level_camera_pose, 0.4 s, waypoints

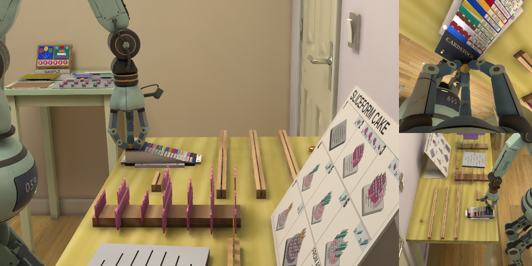R -184 404 1348, 1 100 0, 7 0 -100, 17, tips 0 -17 146, 13 8 146, -14 8 146. Base. Camera 463, -1 27 96, 100 2 0
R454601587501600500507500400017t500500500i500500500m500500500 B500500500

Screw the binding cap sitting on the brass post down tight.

R454601587501600500430500428002t500508496i490495495m510491494
